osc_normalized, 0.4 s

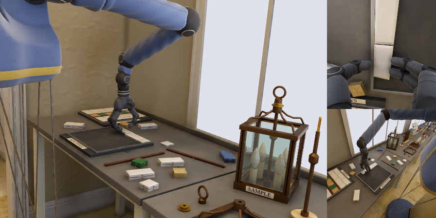R 670 -71 37, 7 -2 -100, -94 33 -8, 43, tips 0 -35 159, 15 31 160, -15 30 159. Base. Camera -726 -1179 553, 83 52 -22, 54 -84 6

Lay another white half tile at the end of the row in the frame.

[0.017, -0.239, 0.121, 0.007, 0.018, 0.019, 0.40, 0.000, 0.000, 0.000, 0.000, 0.029, 0.002, 0.000, 0.030, 0.001, 0.000, 0.000, 0.000]
